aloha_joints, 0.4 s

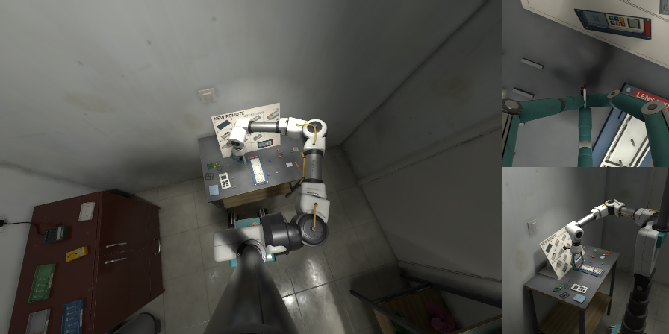R joints 92 24 -108 92 -90 72 -20, 490 -4 60, 0 0 -100, -3 -100 0, 2, tips 0 -7 199, 6 3 200, -7 4 200. Torso joints 394. Base. Camera 48 -13 1073, 36 -5 -93, -14 -99 0
[1.612, 0.414, -1.889, 1.606, -1.568, 1.259, -0.349, 0.01, 0.000, -0.007, 0.199, 0.006, 0.003, 0.200, -0.007, 0.004, 0.200, 0.394, 0.000, 0.000, 0.000]

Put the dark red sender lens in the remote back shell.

[1.622, 0.499, -1.908, 1.633, -1.565, 1.251, 0.459, 0.00, 0.000, -0.002, 0.197, -0.001, -0.002, 0.196, -0.002, 0.002, 0.198, 0.395, 0.000, 0.000, 0.000]
